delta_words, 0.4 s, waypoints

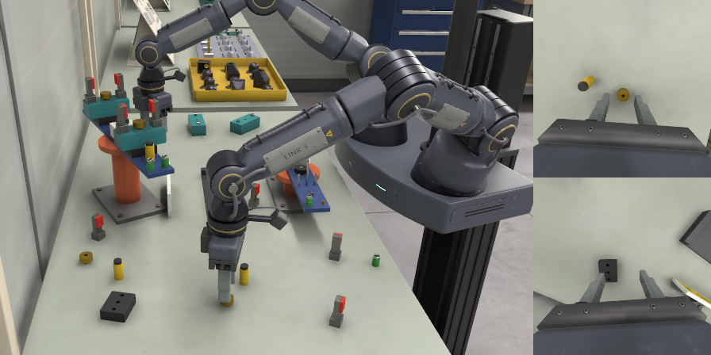R -273 603 1422, 1 100 0, 72 -1 -70, 62. L -42 647 836, 0 100 -1, -10 -1 -99, 44. Base. Camera 1536, 2 45 89, 100 -4 0

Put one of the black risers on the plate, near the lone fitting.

R left 35 down 38 away 15 cw 5 tipleft 1 L right 0 tipaway 0 B500500500
